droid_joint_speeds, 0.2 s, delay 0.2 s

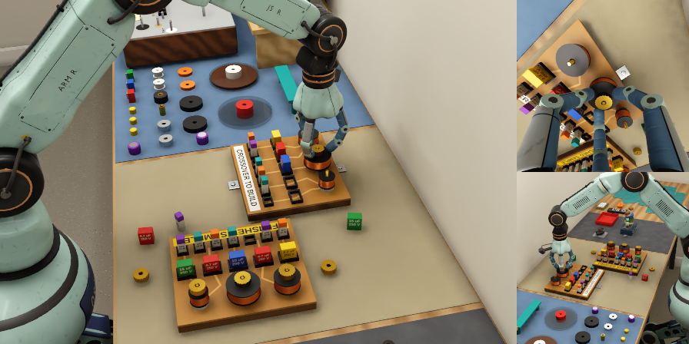R joints -13 28 87 -3 54 82, 515 122 67, 0 0 -100, 38 -92 0, 31, tips 0 -23 146, 22 13 146, -22 5 145. Torso joints 162. Base. Camera 225 -831 809, 13 77 -63, 98 -21 -5

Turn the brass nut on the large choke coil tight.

[0.00, 0.01, -0.01, 0.00, 0.00, 0.00, 0.74, 0.000, 0.000, 0.000, -0.007, -0.009, 0.001, 0.008, -0.018, 0.001, 0.000, 0.002, 0.001, 0.00]
